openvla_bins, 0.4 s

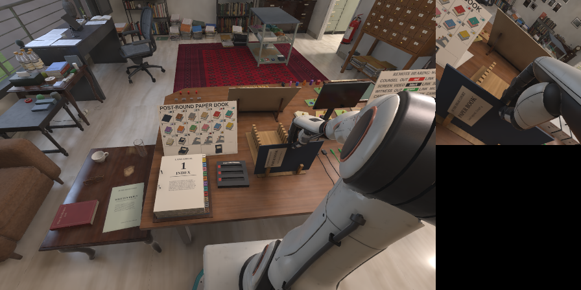R 338 -8 805, -3 57 82, -17 -81 56, 0, tips 22 54 176, 31 74 178, 6 73 177, -18 72 173, -39 73 155. Base. Camera 802, 0 -68 -73

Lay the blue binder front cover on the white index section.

112 101 92 115 135 135 0 128 128 128 128 128 128 128 128 128 128 128 128 128 128 128 128 128 128
